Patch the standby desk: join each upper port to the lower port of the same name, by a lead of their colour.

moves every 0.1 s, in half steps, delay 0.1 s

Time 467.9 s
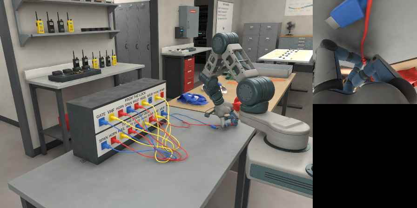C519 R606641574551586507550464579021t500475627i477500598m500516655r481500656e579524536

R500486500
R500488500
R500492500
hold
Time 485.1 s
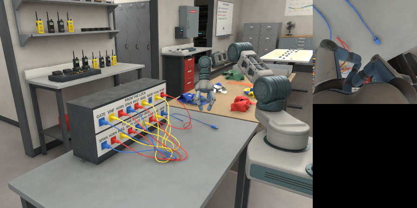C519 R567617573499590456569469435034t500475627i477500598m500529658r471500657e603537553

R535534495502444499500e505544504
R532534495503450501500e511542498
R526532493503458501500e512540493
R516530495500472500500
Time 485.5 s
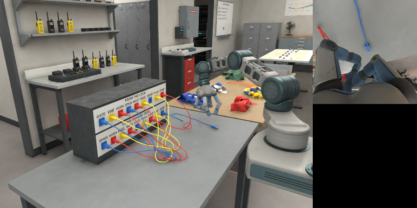C519 R575624572516591460589470467034t500475627i477500598m500529658r471500657e604547554

R508524498500486500500
R504514500500494500500
R502502499
hold
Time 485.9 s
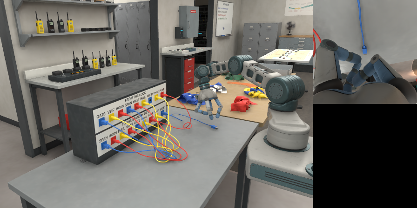C519 R577628571520590462592470477034t500475627i477500598m500529658r471500657e605553554

hold
hold
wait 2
R499508498500498500500
R499518498500496500500
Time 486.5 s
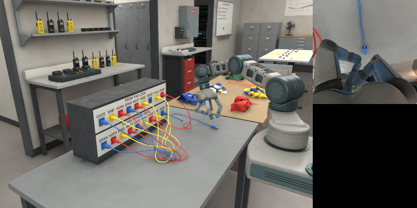C519 R576628571520590462592470476034t500475627i477500598m500529658r471500657e605552554

R496532498502494499500e502530492
R495542496502492499500
R498540497501492502500
R497534499
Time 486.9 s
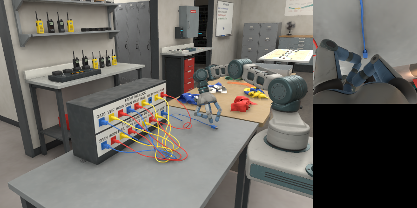C519 R576634571522590463593469480034t500475627i477500598m500529658r471500657e605558553

R497526499500498500500
R500518500
R500512500
R500506500
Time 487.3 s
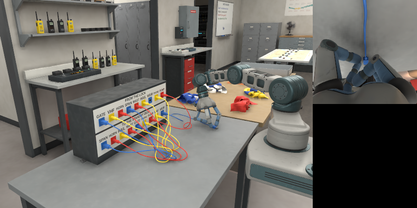C519 R576640571522590464594470482034t500475627i477500598m500529658r471500657e604565553

R500502500
hold
hold
hold
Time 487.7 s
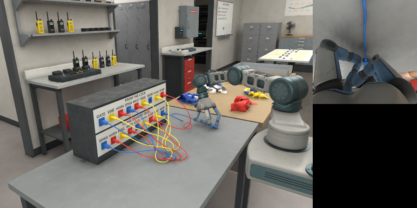C519 R576641571522591464594470482034t500475627i477500598m500529658r471500657e604565553

Rm500490501r510500501
Rm500483495r516500496
Rm500482494r517500495
Rm500479489r520500491
Rm500478488r522500488
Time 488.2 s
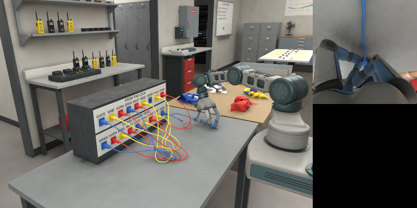C519 R576641571522591464594470482027t500475627i477500598m500521657r479500657e605565553

hold
Rr520500489
hold
hold
R499484498
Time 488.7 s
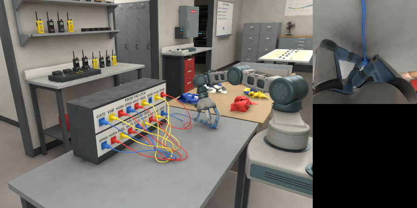C519 R576641571522591464594470482026t500475627i477500598m500520657r480500657e605565553

R499462498500504500500
R496430493501516502500
R493408488500528500500
R491408482500538500500
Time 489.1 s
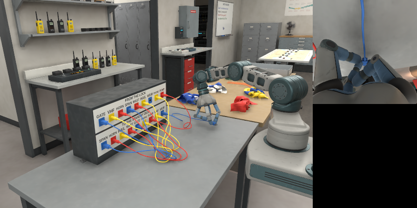C519 R575633570520591463593470477026t500475627i477500598m500520657r480500657e605557552

R487418480498546501500
R488428477498552501500
R489436474497554499500
R488442472499556498500
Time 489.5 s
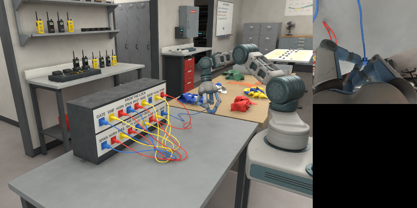C519 R572615566507591459581471449026t500475627i477500598m500520657r480500657e609537548

R485446472500556500500
R484450470498556501500
R482452471498556501500
R478456471498556501500
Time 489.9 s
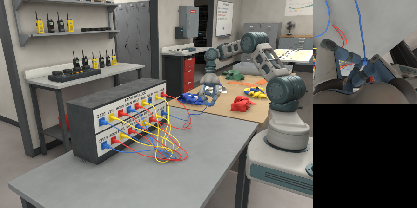C519 R569603560490591460553471420026t500475627i477500598m500520657r480500657e615524540

R474456469498556501500
R468458470500556500500
R464462473500556500500
R460464473500556500500
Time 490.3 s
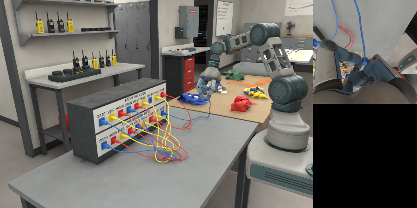C519 R563593554474591467515470406026t500475627i477500598m500520657r480500657e621514528

R457464472501556502500
R453468473501556502500
R449470475498556501500
R443472476498556501500
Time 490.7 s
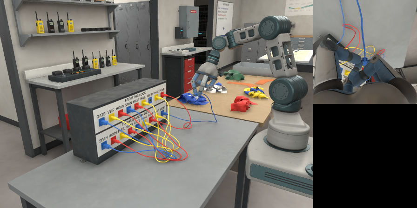C519 R553586548462591481475471408026t500475627i477500598m500520657r480500657e624508514

R439474477500554500500
R437474478500554500500
R434476480500554500500
R430480484500552500500
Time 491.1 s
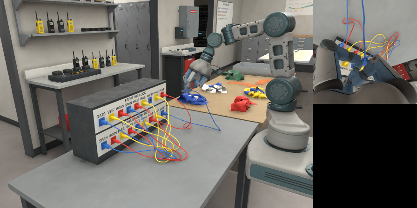C519 R540580544458591497440470426026t500475627i477500598m500520657r480500657e623505505

R424482488502552499500
R420484495502550499500
R417486502501548502500
R419492510501540502500
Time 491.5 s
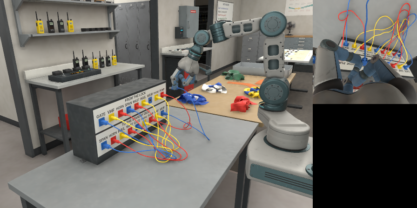C519 R524576541460591513416470454026t500475627i477500598m500520657r480500657e614504502

R428496516502532499500
R447500516502520499500
R466502514501510502500
R486500508501504502500
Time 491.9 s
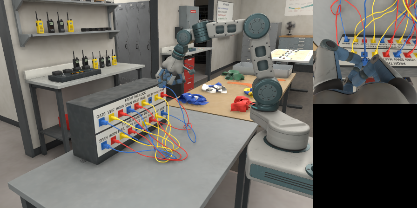C519 R509575544465591523408470476026t500475627i477500598m500520657r480500657e599506504

hold
hold
R500500500
hold
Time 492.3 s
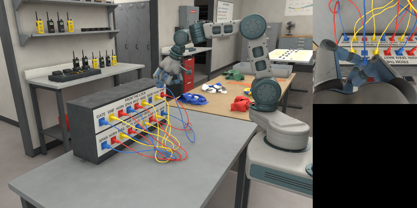C519 R507575545465591524407470477026t500475627i477500598m500520657r480500657e597506504

hold
hold
hold
R498512501
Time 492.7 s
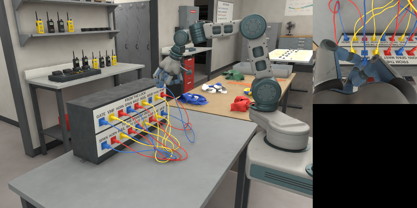C519 R507575546465590524407470477026t500475627i477500598m500520657r480500657e596506504

R497528502500502500500
R496552505502502499500
R494572506502502499500
R491574508
